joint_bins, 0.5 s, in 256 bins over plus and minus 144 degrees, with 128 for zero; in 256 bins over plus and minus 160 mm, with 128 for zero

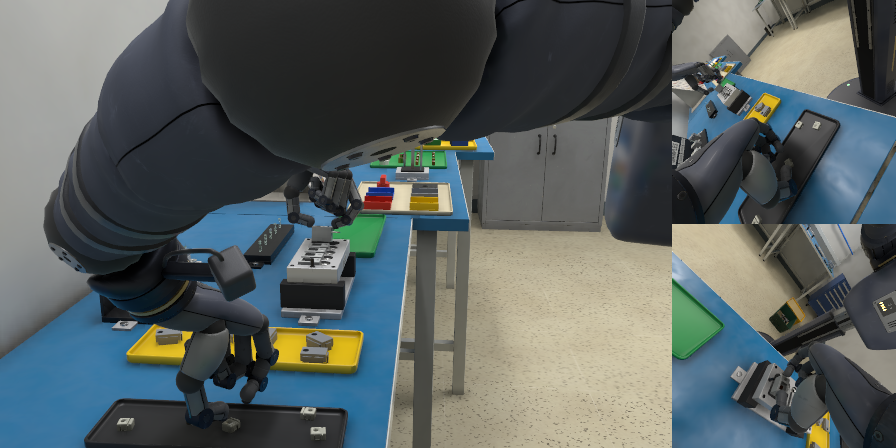R joints 89 12 -101 62 121 -107 -152, 506 -70 80, -6 19 -98, -95 -33 0, 13, tips 17 27 107, 17 65 109, 6 45 63, -10 43 56, -22 42 51. L joints 97 75 -121 106 125 -56 -84, 398 305 20, 0 0 -100, 10 100 0, 10, tips 17 -29 106, 17 -65 108, 6 -43 74, -10 -40 66, -21 -39 60. Torso joints 686. Base. Camera 73 739 331, 44 -86 -26, -89 -45 -1

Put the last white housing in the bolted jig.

128 126 126 128 126 128 131 0 128 128 128 128 128 128 128 128 128 128 128 128 128 128 128 128 128 128 128 128 128 128 28 128 128 128 128 128 128 128 128 128 128 128 128 128 128 128 128 128 128 128
